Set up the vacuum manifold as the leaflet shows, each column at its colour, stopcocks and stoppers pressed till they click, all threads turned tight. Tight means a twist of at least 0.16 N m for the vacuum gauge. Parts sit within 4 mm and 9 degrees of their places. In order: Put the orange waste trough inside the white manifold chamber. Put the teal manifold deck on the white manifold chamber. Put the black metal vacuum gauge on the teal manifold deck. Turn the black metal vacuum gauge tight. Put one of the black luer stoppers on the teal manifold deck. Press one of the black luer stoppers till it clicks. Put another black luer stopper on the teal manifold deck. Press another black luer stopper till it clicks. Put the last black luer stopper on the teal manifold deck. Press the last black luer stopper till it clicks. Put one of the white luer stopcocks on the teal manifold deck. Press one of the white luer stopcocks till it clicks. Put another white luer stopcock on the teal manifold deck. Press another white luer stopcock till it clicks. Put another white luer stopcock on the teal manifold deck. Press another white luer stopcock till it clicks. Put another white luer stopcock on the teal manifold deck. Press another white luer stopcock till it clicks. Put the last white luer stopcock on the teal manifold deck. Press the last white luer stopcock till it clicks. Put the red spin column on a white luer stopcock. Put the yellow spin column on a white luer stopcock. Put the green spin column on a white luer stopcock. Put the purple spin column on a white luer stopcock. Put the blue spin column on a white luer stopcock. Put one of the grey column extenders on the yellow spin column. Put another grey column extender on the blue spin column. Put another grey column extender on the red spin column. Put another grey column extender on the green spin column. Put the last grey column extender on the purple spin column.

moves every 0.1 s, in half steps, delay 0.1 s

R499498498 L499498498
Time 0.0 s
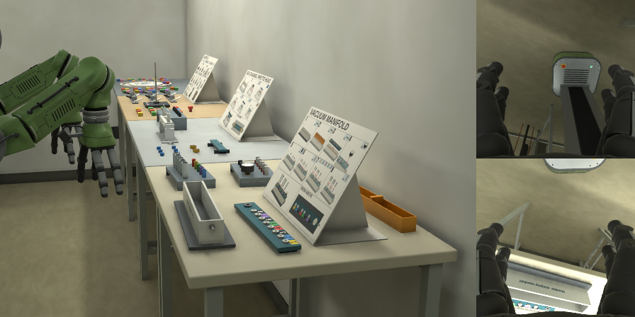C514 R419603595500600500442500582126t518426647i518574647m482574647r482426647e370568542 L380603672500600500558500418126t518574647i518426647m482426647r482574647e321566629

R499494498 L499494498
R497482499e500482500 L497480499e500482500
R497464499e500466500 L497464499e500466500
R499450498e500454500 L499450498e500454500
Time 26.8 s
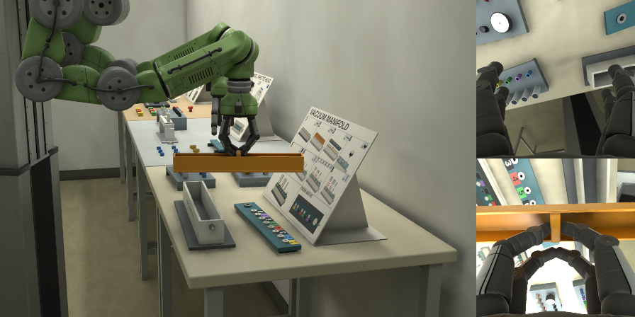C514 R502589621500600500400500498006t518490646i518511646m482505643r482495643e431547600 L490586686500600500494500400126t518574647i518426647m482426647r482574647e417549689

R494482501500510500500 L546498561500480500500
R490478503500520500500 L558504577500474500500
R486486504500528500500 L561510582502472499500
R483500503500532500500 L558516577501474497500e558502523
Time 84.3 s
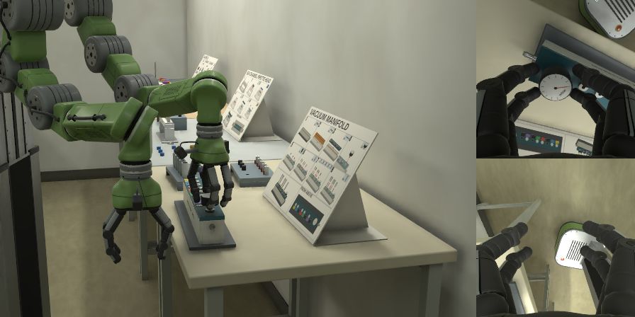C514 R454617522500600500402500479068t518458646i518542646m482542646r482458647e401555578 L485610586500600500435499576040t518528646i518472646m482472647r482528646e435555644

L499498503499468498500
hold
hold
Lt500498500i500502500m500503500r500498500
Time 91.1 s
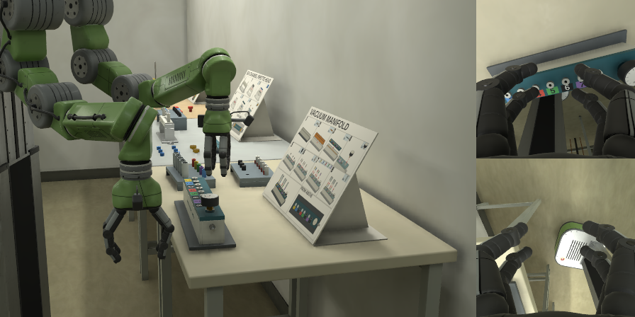C514 R454617523500600500402500479068t518458646i518542646m482542646r482458647e401554578 L489600622500600499496499400045t519531647i518469646m482469646r482531646e428558666

L514514613503464501500
L514514613502466499500
L512514614500466500500
L511514612500466500500
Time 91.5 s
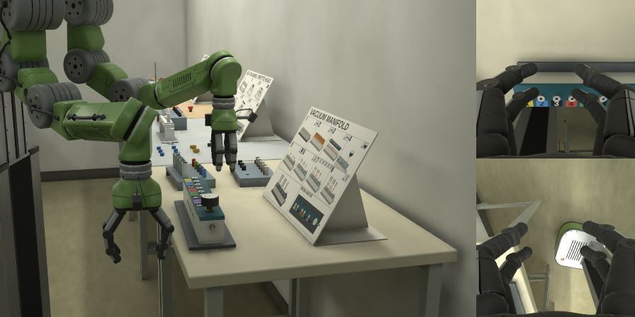C514 R454617522500600500402500479068t518458646i518542646m482542646r482458647e401554578 L492603646500600500521500402045t519531647i518469646m482469646r482531646e424562677

L513514611503466501500
L514514610503466501500
L514512610503466501500
L514512610502468499500
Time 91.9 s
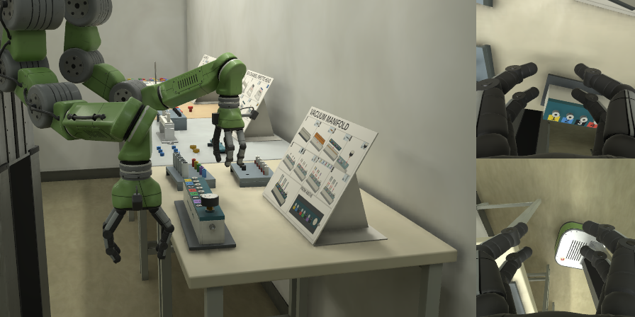C514 R454617523500600500402500479068t518458646i518542646m482542646r482458647e401554578 L495606670500600500546500411045t519531647i518469646m482469646r482531646e422564685

L514512610502468499500
L514514610500466500500
L514512610502466499500
L514512610502468499500
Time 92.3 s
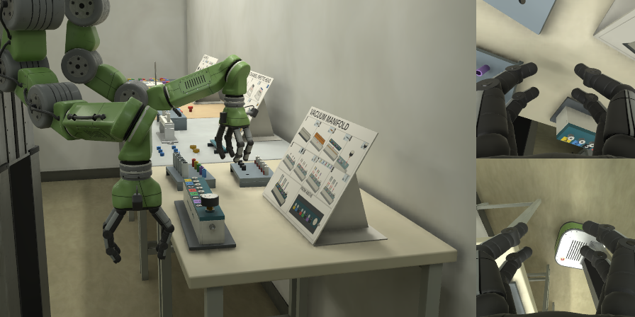C514 R454617523500600500402500479068t518458646i518542646m482542646r482458647e401554578 L498609694500600499566500425045t519531647i518469646m482469646r482531646e424565692

L515512607502468499500
L516514605502468499500
L513520588502472499500
L508530565502480499500
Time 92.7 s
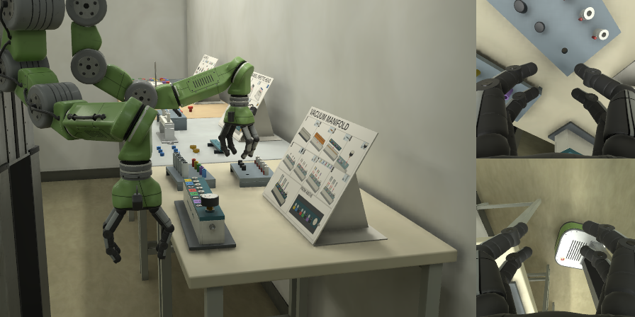C514 R454617523500600500402500479068t518458646i518542646m482542646r482458647e401554578 L502612717500600500583500444045t519531647i518469646m482469646r482531646e428565700

L504532537502490499500
L501526513
L498514501
L496506498500500500500
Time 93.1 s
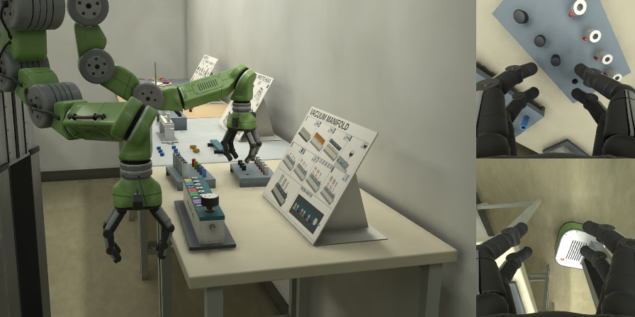C514 R454617523500600500402500479068t518458646i518542646m482542646r482458647e401554578 L503618726500600500588500452045t519531647i518469646m482469646r482531646e430566703

L497500499
hold
hold
hold
hold
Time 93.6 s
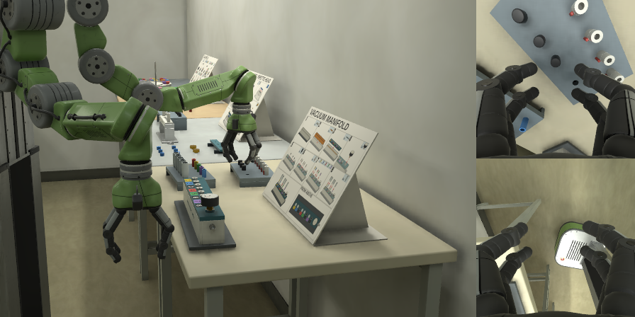C514 R454617523500600500402500479068t518458646i518542646m482542646r482458647e401554578 L503619726500600500588500452045t519531647i518469646m482469646r482531646e430567703

L498500497
hold
hold
hold
L497492502t500494500i500505500m500505500r500495500
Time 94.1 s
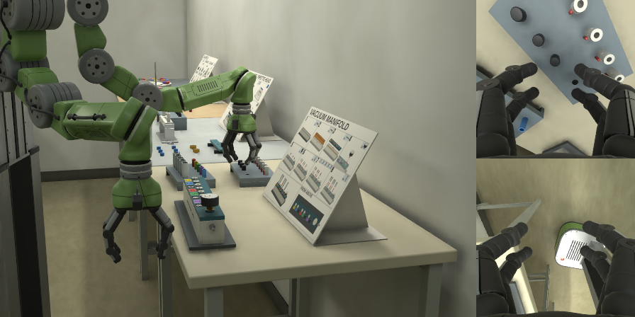C514 R454617523500600500402500479068t518458646i518542646m482542646r482458647e401554578 L503619726500600500588500452045t519531647i518469646m482469646r482531646e430567703

L498488504t500489500i500510500m500511500r500490500
L498498504t500497500i500504500m500504500r500496500
L498510501t500493498i500510498m500511498r500490498
L497510499t500497500i500502500m500502500r500498500
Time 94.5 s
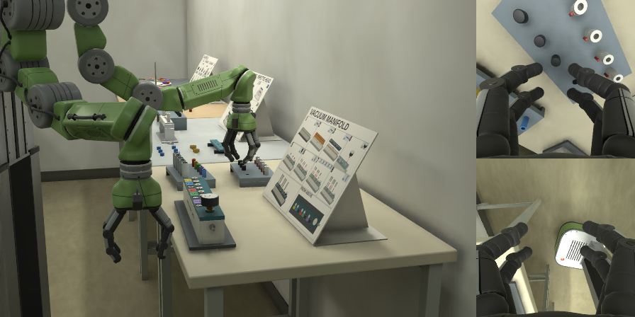C514 R454617523500600500402500479068t518458646i518542646m482542646r482458647e401554578 L503619726500600500588500452032t519524647i518476646m482476646r482524646e430567703

Li500504501m500503500r500497501
Lt500499500i500502500m500502500r500498500
L498498501t500493498i500511497m500511497r500489497
L498500501t500499500i500501500m500501500r500499500
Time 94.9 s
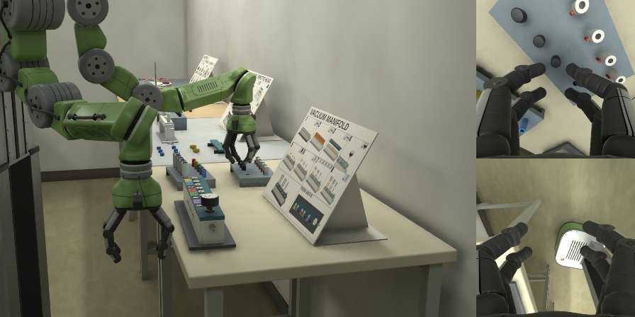C514 R454617523500600500402500479068t518458646i518542646m482542646r482458647e401554578 L503620726500600500588500452023t519520646i518480646m482480646r482520646e430567703

L498510501t500501501i500498501m500498501
L498518501
L499522503
L498520501
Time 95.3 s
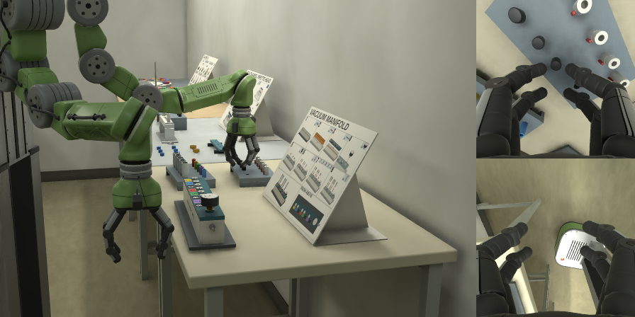C514 R454617523500600500402500479068t518458646i518542646m482542646r482458647e401554578 L503623726500600500588500452023t519519647i518481646m482481646r482519646e430567703

L498516501
L497512499
hold
hold
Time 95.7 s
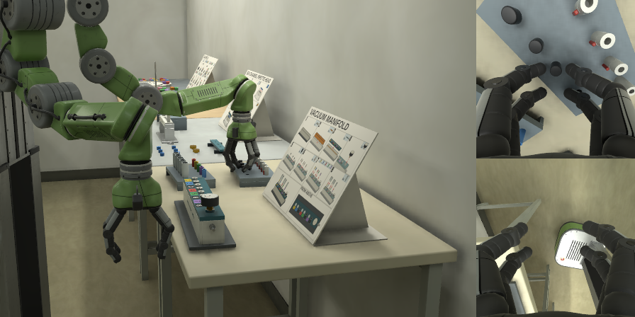C514 R454617523500600500402500479068t518458646i518542646m482542646r482458647e401554578 L503626726500600500588500452023t519519647i518480646m482480646r482520646e430568703

L498500501
hold
Lt500497500i500502500m500502500r500498500
Lt500495500i500504500m500505500r500493500
Lt500495500r500494500
Lt500495500i500504500m500505500
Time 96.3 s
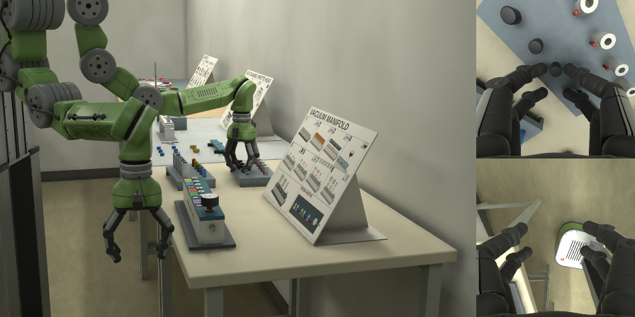C514 R454617523500600500402500479068t518458646i518542646m482542646r482458647e401554578 L503626727500600500588500452018t519516647i518482646m482483646r482516646e430569703

Lt500495500i500504500m500505500r500496500
Li500504500m500505500r500496500
Lt500498499i500501500m500501500r500499500
Lt500495498i500506498m500505498r500496498
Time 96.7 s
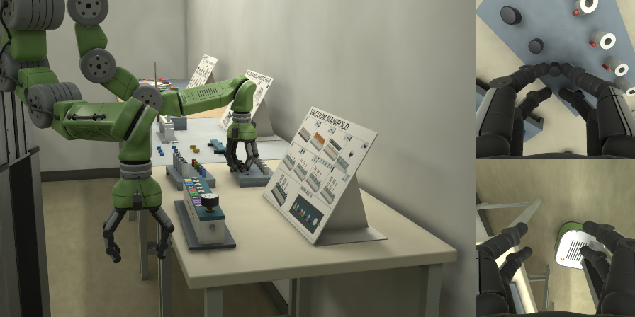C514 R454617523500600500402500479068t518458646i518542646m482542646r482458647e401554578 L503626726500600500588500452012t519513647i518485647m482488647r482512646e430569703

L497498499t500493497i500510496m500507497r500493497
L497492499r500494497
L498484501t500493497i500510496m500505498r500495498
L498474501
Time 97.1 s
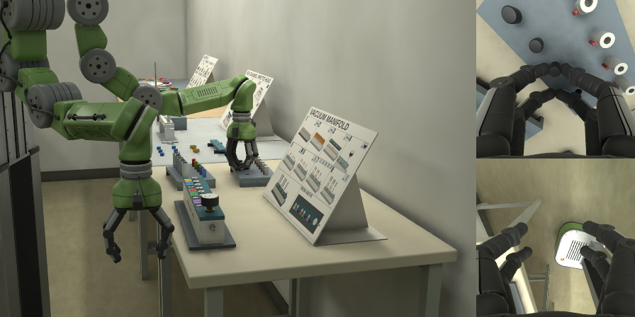C514 R454617523500600500402500479068t518458646i518542646m482542646r482458647e401554578 L503625726500600500588500452011t519512647i518485646m482493644r482507644e430568703

L498466497
L493458481500506500500
L489456458500516500500
L482466431500526500500
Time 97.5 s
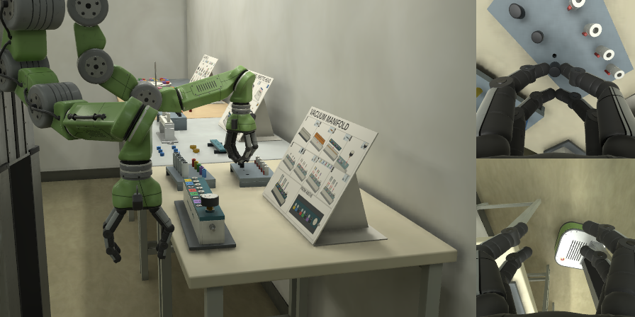C514 R454617523500600500402500479068t518458646i518542646m482542646r482458647e401554578 L503618724500600500586500449010t519512647i518485646m482493644r482507644e429567703

L477478411500534500500
L475486403501536502500
L476486400499536503500
L477486402498538501500
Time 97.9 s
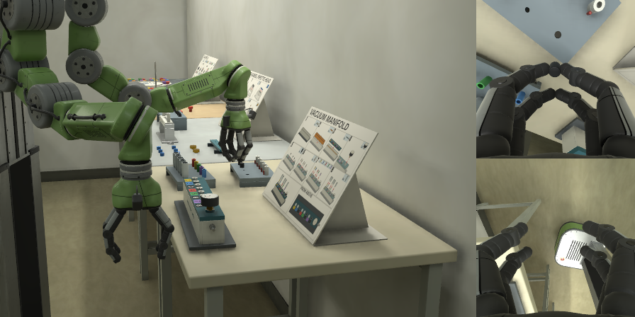C514 R454617523500600500402500479068t518458646i518542646m482542646r482458647e401554578 L498613705500600501571501430010t519512647i518485646m482493644r482507644e424567696

L478486404498538501500
L478488404498538501500
L478486404498538501500
L476486405498538501500e493502476
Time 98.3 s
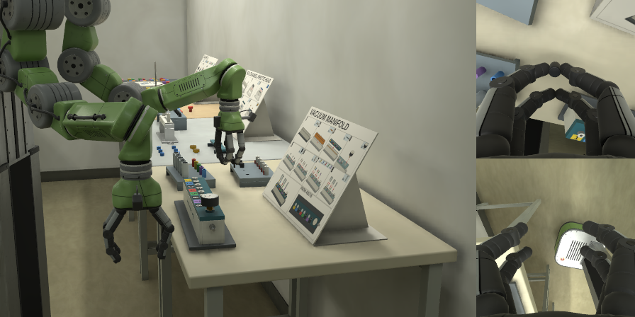C514 R454617523500600500402500479068t518458646i518542646m482542646r482458647e401554578 L494610683500600501548501412010t519512647i518485646m482493644r482507644e420567690

L478486404497536499500
L478486404497536499500
L479486406498538501500
L479486406498538501500
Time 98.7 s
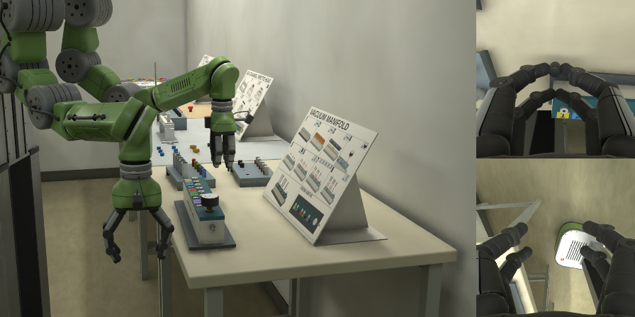C514 R454617522500600500402500479068t518458646i518542646m482542646r482458647e401554578 L489608662500600501522501402010t519512647i518485646m482493644r482507644e418566684

L480484405498536501500
L480486405498536501500
L481486406497538499500
L481486406497538499500
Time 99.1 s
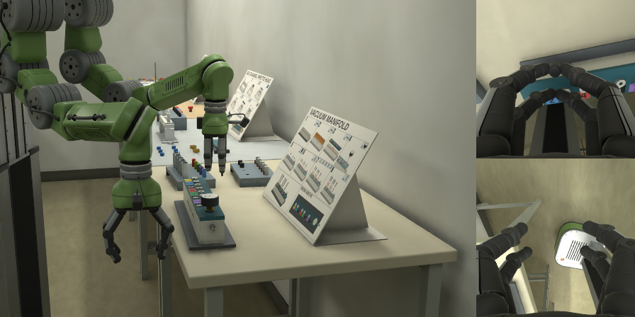C514 R454617522500600500402500479068t518458646i518542646m482542646r482458647e401554578 L486605641500600501494501400010t519512647i518486646m482493644r482507644e420563677

L481486406499538498500
L481484406500536500500
L481484406498536501500
L482486408497536499500
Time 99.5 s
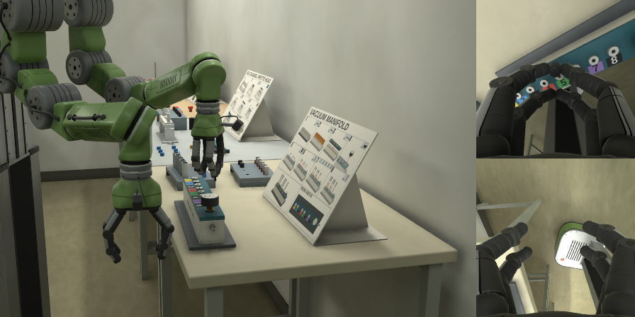C514 R454617522500600500402500479068t518458646i518542646m482542646r482458647e401554578 L482602620500600501466501406010t519512647i518486646m482493644r482507644e424559668

L483492412497534499500
L487506431497528499500
L490520452497520499500
L494522478
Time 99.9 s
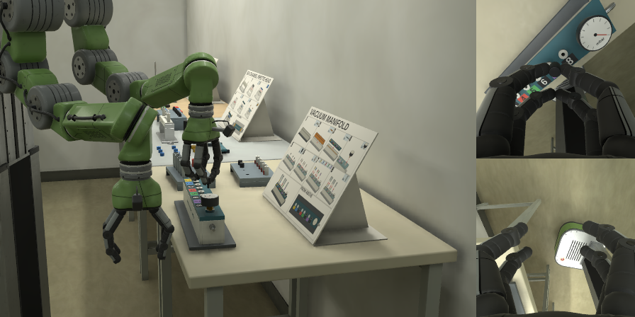C514 R454617522500600500402500479068t518458646i518542646m482542646r482458647e401554578 L479602602500600501445501416010t519512647i518486646m482493644r482507644e427555657

L498514497
L498508504
L498504504
hold
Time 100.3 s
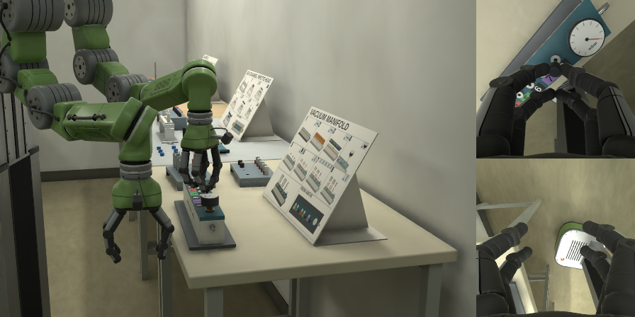C514 R454617523500600500402500479068t518458646i518542646m482542646r482458647e401554578 L479605601500600500444500417010t519512647i518486646m482493644r482507644e427557656

L499500503500502500500
hold
hold
hold
hold
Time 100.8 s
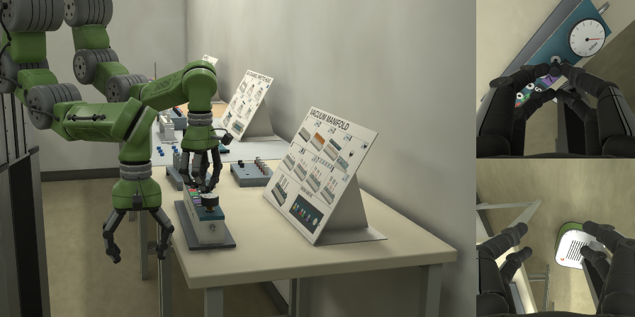C514 R454617522500600500402500479068t518458646i518542646m482542646r482458647e401554578 L479606601500600500443500418010t519512647i518486646m482493644r482507644e427557656

L498498504
hold
L498498504
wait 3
L497506502
L497514502
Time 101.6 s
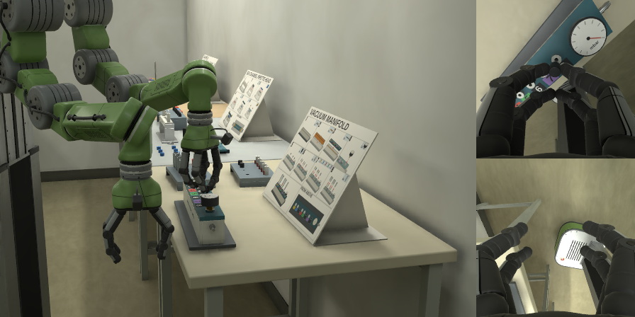C514 R454617522500600500402500479068t518458646i518542646m482542646r482458647e401554578 L479606601500600500443500418010t519512647i518486646m482493644r482507644e427557656

L497516502
L498512501
L498510501
L498510501
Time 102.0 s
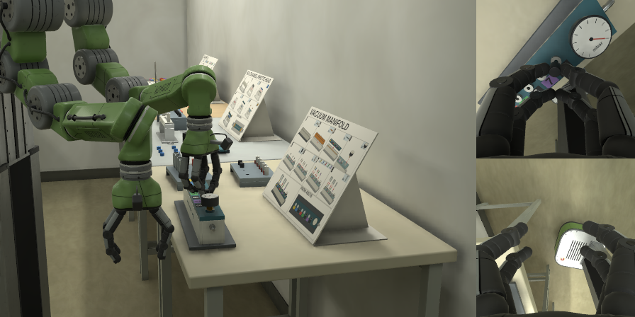C514 R454617522500600500402500479068t518458646i518542646m482542646r482458647e401554578 L479609601500600500443500418010t519512647i518486646m482493644r482507644e426558656

L498514504
L498516504
hold
hold
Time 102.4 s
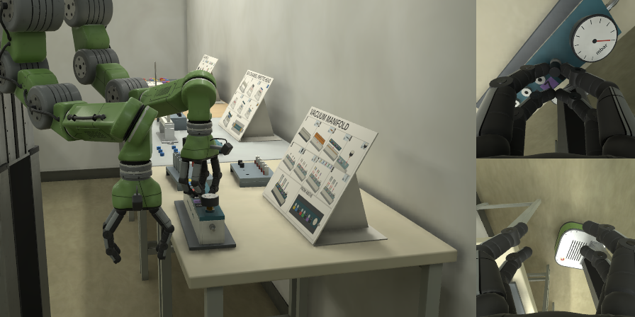C514 R454617522500600500402500479068t518458646i518542646m482542646r482458647e401554578 L479612601500600500443500418010t519512647i518486646m482493644r482507644e426559656

hold
Lt500495498i500507497m500502499
Lt500498500i500503500m500501500r500499500
Lt500501500i500499500m500499500r500501500
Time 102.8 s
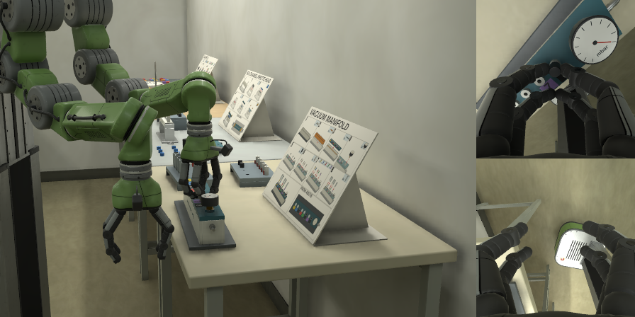C514 R454617522500600500402500479068t518458646i518542646m482542646r482458647e401554578 L479612601500600500443500418010t519512647i518486646m482493644r482507644e426560656

Lt500501500i500499500m500498500r500502500
Lt500502500i500498500m500498500r500502500
Lt500502500i500498500m500497500r500503500
Lt500506500i500494500m500493501r500507501
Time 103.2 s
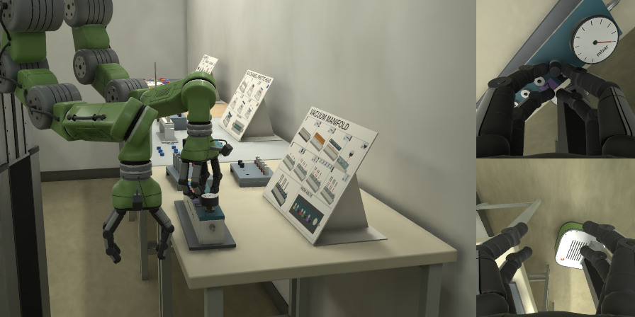C514 R454617522500600500402500479068t518458646i518542646m482542646r482458647e401554578 L479612601500600500443500418015t519514647i518484647m482492644r482509644e426560656

Li500495500m500491501r500508501
Li500498500m500492502r500508502
Lm500494501r500506501
Lr500504501
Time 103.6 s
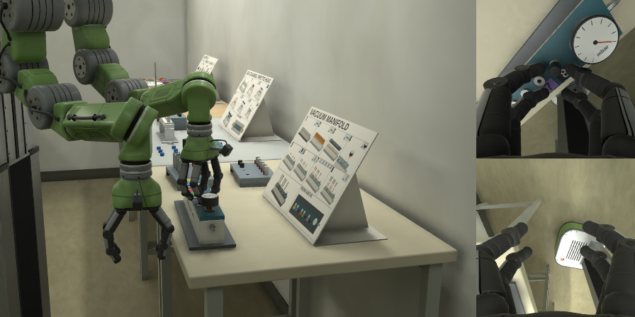C514 R454617522500600500402500479068t518458646i518542646m482542646r482458647e401554578 L479612601500600500443500418024t519520647i518479647m482483646r482517646e426560656

L498488501
L499476503
L501474506
L503478510m500499500
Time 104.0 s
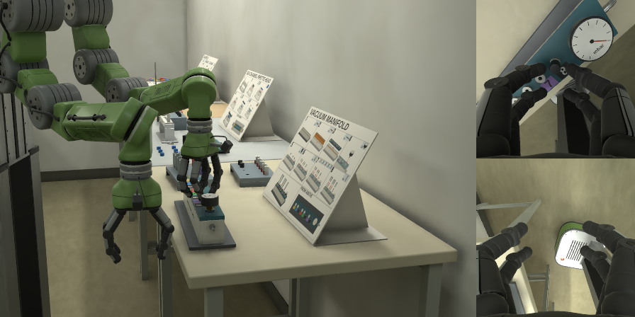C514 R454617522500600500402500479068t518458646i518542646m482542646r482458647e401554578 L479609601500600500443500418024t519520647i518480647m482481646r482519646e426559656

L511486519
L515492526
L512502521
L503508510
